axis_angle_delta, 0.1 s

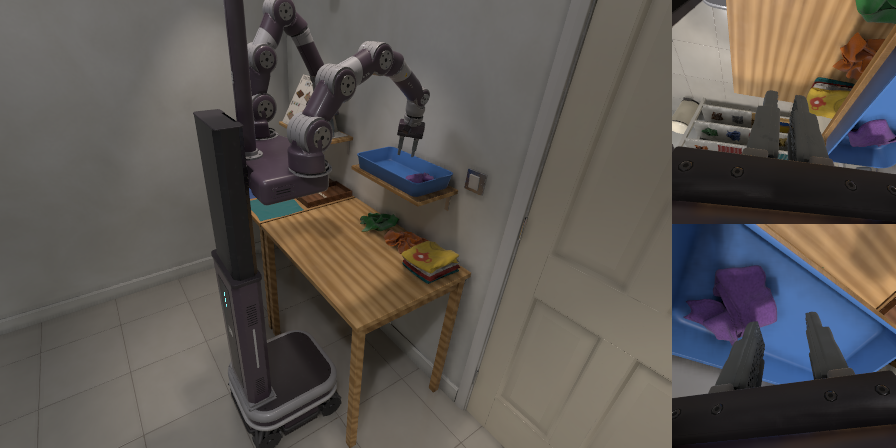R 553 -77 466, 5 17 -98, -71 70 8, 42. L 331 141 508, 0 -31 -95, 100 0 0, 14. Base. Camera -447 -1107 951, 48 72 -50, 84 -54 2

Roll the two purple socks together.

right position: 0.3 -0.4 -0.4; rotation: -0.16 -0.15 0.98 9.2
left position: 0.0 0.0 0.0
base: 0.0 0.0 0.0
